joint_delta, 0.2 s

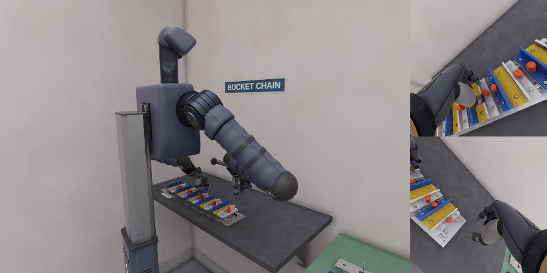R joints 31 42 -80 130 5 -73 62, 348 -64 149, 1 0 -100, 90 43 1, 17, tips 15 24 124, 15 70 126, 6 43 74, -10 40 66, -22 39 59. L joints -14 46 -48 127 -21 -71 79, 298 203 76, 2 1 -100, -98 -19 -2, 14, tips 15 -27 124, 15 -67 125, 7 -44 65, -10 -42 57, -22 -41 52. Torso joints 914. Base. Camera -322 -890 617, 50 85 -18, 86 -51 -2

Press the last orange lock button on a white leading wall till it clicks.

R500500500500500500500499t500500501i500500500m500501500r500500500l501500500 L515503510496524502489503t500502500i500499500m499499506r500501506l501501503 B500500500
